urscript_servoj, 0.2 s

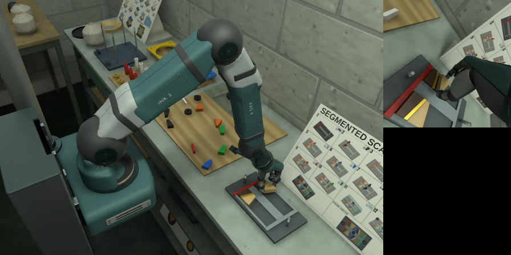R joints 12 49 119 -19 -17, 530 -98 48, -12 -15 -98, 99 2 -12, 23, tips 15 20 125, 15 73 125, 6 45 63. Torso joints 789. Base. Camera -55 -600 939, 38 65 -65, 86 -52 -2
servoj([0.2155, 0.8538, 2.0758, -0.3265, -0.2939])
rq_move(193)
set_thumb([0.015, 0.020, 0.125])
set_index([0.015, 0.073, 0.125])
set_middle([0.006, 0.045, 0.063])
set_torso([0.789])
set_base([0.000, 0.000, 0.0000])

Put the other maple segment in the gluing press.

servoj([0.2117, 0.8720, 2.0704, -0.3431, -0.2936])
rq_move(233)
set_thumb([0.015, 0.029, 0.123])
set_index([0.016, 0.064, 0.124])
set_base([0.000, 0.000, 0.0006])
